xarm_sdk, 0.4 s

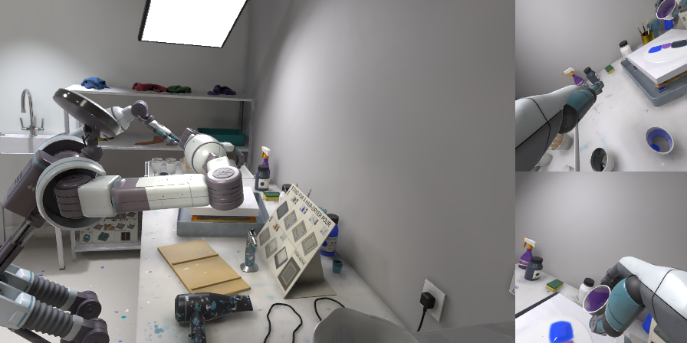R 761 28 1072, 47 16 -87, 88 -15 44, 53, tips 21 20 153, 30 94 155, 6 92 155. L 598 536 1032, 1 0 -100, -97 25 -1, 35, tips 73 -128 92, 38 -177 119, 6 -190 126. Base. Camera -20 -1553 1560, 49 83 -27, 87 -49 8
right.set_servo_cartesian([761.2, 28.1, 1072.5, 152.9, -12.2, 86.2])
right.set_gripper_position(379)
right.move_thumb(21.4, 19.8, 153.2)
right.move_index(29.9, 94.2, 154.6)
right.move_middle(6.2, 92.4, 154.9)
left.set_servo_cartesian([598.3, 536.2, 1031.7, -179.6, 0.1, -104.2])
left.set_gripper_position(251)
left.move_thumb(72.5, -128.0, 91.8)
left.move_index(37.9, -177.4, 118.9)
left.move_middle(6.0, -189.8, 126.0)
base.move(0.0, 0.0, 0.0)

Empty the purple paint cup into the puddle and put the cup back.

right.set_servo_cartesian([768.7, -12.8, 1153.2, 152.9, -14.2, 85.5])
right.set_gripper_position(273)
right.move_thumb(21.3, 24.2, 152.9)
right.move_index(29.8, 91.9, 154.3)
right.move_middle(6.3, 91.2, 154.7)
left.set_servo_cartesian([598.2, 536.1, 1031.4, -179.6, 0.1, -104.2])
left.set_gripper_position(253)
left.move_thumb(72.2, -128.2, 91.7)
left.move_index(37.8, -177.7, 118.6)
base.move(0.1, 0.0, 0.0)
